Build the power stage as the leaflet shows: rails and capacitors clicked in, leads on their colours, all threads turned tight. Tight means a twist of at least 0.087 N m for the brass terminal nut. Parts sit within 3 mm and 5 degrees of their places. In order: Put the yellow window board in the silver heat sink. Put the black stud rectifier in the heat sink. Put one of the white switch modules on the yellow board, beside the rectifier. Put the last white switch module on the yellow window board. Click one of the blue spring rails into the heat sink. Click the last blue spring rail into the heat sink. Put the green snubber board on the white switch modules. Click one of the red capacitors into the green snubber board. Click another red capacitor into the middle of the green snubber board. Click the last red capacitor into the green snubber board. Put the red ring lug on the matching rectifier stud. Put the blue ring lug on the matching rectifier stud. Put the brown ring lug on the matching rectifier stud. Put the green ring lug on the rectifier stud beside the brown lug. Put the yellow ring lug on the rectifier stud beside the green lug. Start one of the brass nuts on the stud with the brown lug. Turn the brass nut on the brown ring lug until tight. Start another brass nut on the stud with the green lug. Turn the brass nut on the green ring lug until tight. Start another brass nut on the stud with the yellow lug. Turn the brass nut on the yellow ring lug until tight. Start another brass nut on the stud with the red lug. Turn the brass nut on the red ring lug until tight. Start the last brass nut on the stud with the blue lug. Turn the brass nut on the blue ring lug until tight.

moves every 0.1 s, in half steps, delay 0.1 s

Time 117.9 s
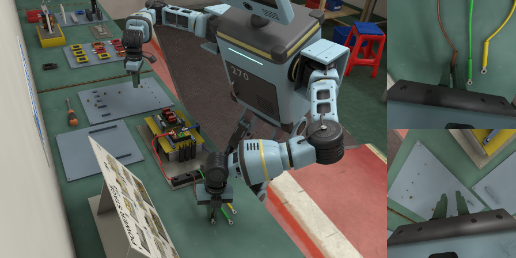C537 R444692576500600500488500401022e460636652 L523724430500600500599500510008e596644430

L485452535503540501500
L474460558503568501500
L468472575503590501500
L463476586503598503500e459486511
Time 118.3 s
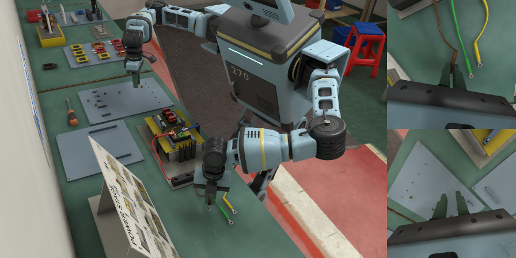C537 R444691576500600500488500401022e460636652 L519715439499600502596502471008e593641430

L462476588503604503500e453484513
L462476588502604506500
L462478588502604506500
L462474588503604508500
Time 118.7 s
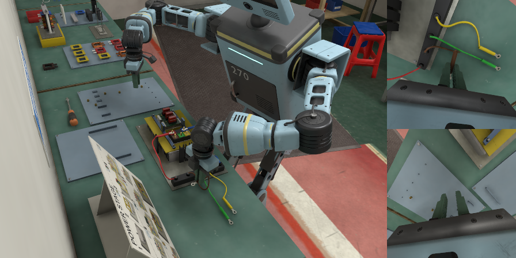C537 R444692576500600501488501401022e460636652 L511710459498600505547505412008e582638434

L462476588503604508500
L462476590501604508500e444490527
L462476588500604511500e443488531
L462476588500604511500e446492532
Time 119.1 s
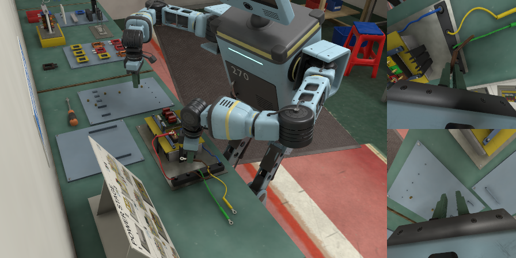C537 R444692576500600501488501401022e460635652 L503704478497600508470507405008e570637439

L462476584500600511500e448496534
L471484572500586511500e454498532
L475488556501566508500
L486508531499538504500
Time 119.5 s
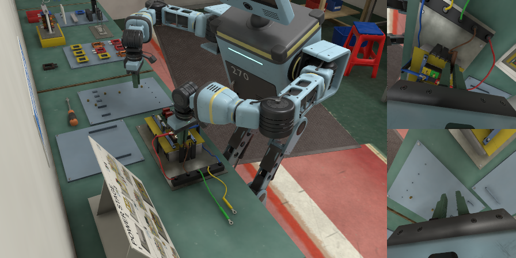C537 R444692576500600500488500401022e460636652 L495700495495599511416502446008e560636446

L494522513501518502500
L499518504
L500506500500502500500
L500500500
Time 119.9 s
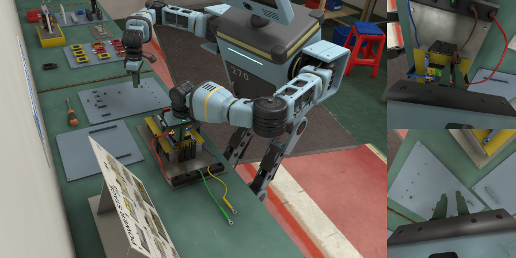C537 R444691576500600501488500401022e460636652 L494703499496599512409501458008e559638448

hold
L500502500
L499506503503500501500
L498510505
